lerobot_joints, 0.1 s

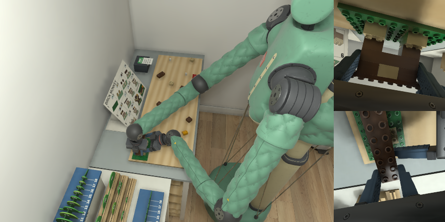R joints 38 0 -63 74 32 -93 -37, 697 217 863, 0 0 -100, -99 -10 0, 31. L joints 11 30 -53 101 -33 -59 78, 697 133 834, 87 9 -49, -11 99 0, 95. Torso joints 945. Base. Camera 358 891 2112, 16 -62 -77, -97 -23 -1
{"right_j1.pos": 37.9, "right_j2.pos": -0.5, "right_j3.pos": -62.7, "right_j4.pos": 74.1, "right_j5.pos": 32.4, "right_j6.pos": -93.1, "right_j7.pos": -36.8, "right_grip.pos": 28, "left_j1.pos": 11.3, "left_j2.pos": 29.8, "left_j3.pos": -53.0, "left_j4.pos": 101.0, "left_j5.pos": -32.9, "left_j6.pos": -58.6, "left_j7.pos": 78.4, "left_grip.pos": 86, "t1.pos": 944.6, "forward.pos": 0.0, "left.pos": 0.0, "turn_left.pos": 0.0}

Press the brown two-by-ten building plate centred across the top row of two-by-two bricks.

{"right_j1.pos": 38.1, "right_j2.pos": -0.3, "right_j3.pos": -62.6, "right_j4.pos": 74.9, "right_j5.pos": 32.6, "right_j6.pos": -93.9, "right_j7.pos": -36.6, "right_grip.pos": 0, "left_j1.pos": 11.3, "left_j2.pos": 29.7, "left_j3.pos": -53.0, "left_j4.pos": 100.5, "left_j5.pos": -32.7, "left_j6.pos": -58.2, "left_j7.pos": 78.6, "left_grip.pos": 77, "t1.pos": 944.5, "forward.pos": 0.0, "left.pos": 0.2, "turn_left.pos": 0.0}
